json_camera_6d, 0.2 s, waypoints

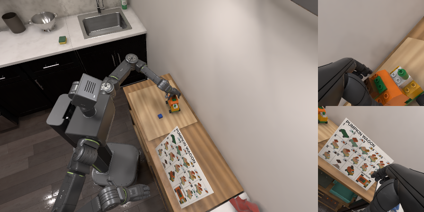R -105 412 824, -2 55 84, 95 -26 20, 81, tips 13 -10 103, 18 89 104, 3 90 105, -11 90 102, -24 88 86. L 120 -63 1386, -3 55 83, -96 21 -17, 76, tips 13 5 105, 18 -82 106, 3 -86 105, -10 -86 102, -23 -84 88. Base. Camera 2068, 2 -55 -83
{"right": {"position": [-0.105, 0.412, 0.824], "rotation": [-0.323, -0.795, 0.513, 0.946, -0.259, 0.195], "gripper": 0.081, "thumb": [0.013, -0.010, 0.103], "index": [0.018, 0.089, 0.104], "middle": [0.003, 0.090, 0.105], "ring": [-0.011, 0.090, 0.102], "little": [-0.024, 0.088, 0.086]}, "left": {"position": [0.120, -0.063, 1.386], "rotation": [0.270, 0.808, -0.524, -0.962, 0.210, -0.172], "gripper": 0.076, "thumb": [0.013, 0.005, 0.105], "index": [0.018, -0.082, 0.106], "middle": [0.003, -0.086, 0.105], "ring": [-0.010, -0.086, 0.102], "little": [-0.023, -0.084, 0.088]}, "base": [0.000, 0.000, 0.000]}

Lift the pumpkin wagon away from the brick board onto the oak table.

{"right": {"position": [-0.105, 0.412, 0.824], "rotation": [-0.324, -0.795, 0.513, 0.946, -0.259, 0.195], "gripper": 0.081, "thumb": [0.013, -0.010, 0.103], "index": [0.018, 0.089, 0.104], "middle": [0.003, 0.090, 0.105], "ring": [-0.011, 0.090, 0.102], "little": [-0.024, 0.088, 0.086]}, "left": {"position": [0.120, -0.051, 1.404], "rotation": [0.270, 0.806, -0.527, -0.963, 0.216, -0.164], "gripper": 0.066, "thumb": [0.013, -0.001, 0.105], "index": [0.017, -0.085, 0.105], "middle": [0.003, -0.077, 0.105], "ring": [-0.010, -0.078, 0.102], "little": [-0.023, -0.076, 0.091]}, "base": [0.000, 0.000, 0.000]}
